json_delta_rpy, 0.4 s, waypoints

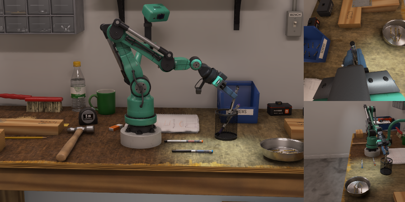R 320 58 1042, 74 17 -65, 22 -97 0, 11. Camera 168 -1687 1456, -7 97 -24, 100 7 -1

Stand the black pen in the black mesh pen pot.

{"arm": {"position": {"x": -3.4, "y": -1.4, "z": -39.8}, "rotation": {"roll": 0.0, "pitch": 0.2, "yaw": 0.0}, "grip": 0.01}}
